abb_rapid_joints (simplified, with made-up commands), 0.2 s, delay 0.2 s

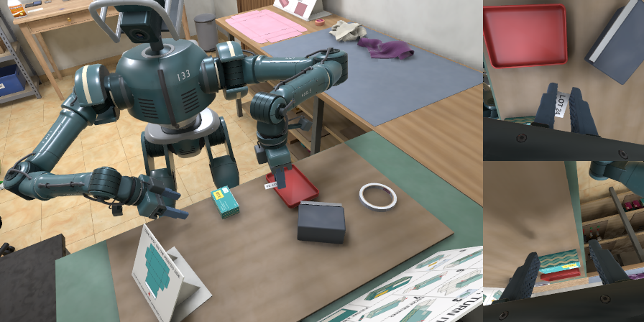R joints 67 38 -66 106 102 -72 -41, 410 -18 51, -15 65 -75, -98 -22 0, 66. L joints 106 51 -93 104 96 -98 -39, 463 250 120, 7 9 -99, 100 -3 7, 18. Torso joints 256. Base. Camera 1005 97 693, -74 9 -66, 20 98 -9
T_ROB_R: MoveAbsJ [67.3,37.6,-65.9,105.9,102.1,-71.6,-41.3], v10, fine, tool0;
T_ROB_R: g_MoveTo 65.8;
T_ROB_L: MoveAbsJ [106.0,51.0,-93.2,103.5,95.6,-98.1,-39.1], v10, fine, tool0;
T_ROB_L: g_MoveTo 17.7;
Set_torso [256.2];
Set_base [0.0,0.0,0.0];

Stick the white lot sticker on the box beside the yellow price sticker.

T_ROB_R: MoveAbsJ [67.3,37.6,-65.9,106.0,102.1,-71.6,-41.2], v10, fine, tool0;
T_ROB_L: MoveAbsJ [104.7,44.2,-91.9,112.6,93.7,-94.7,-66.0], v300, fine, tool0;
T_ROB_L: g_MoveTo 16.4;
Set_base [-0.3,0.1,0.0];
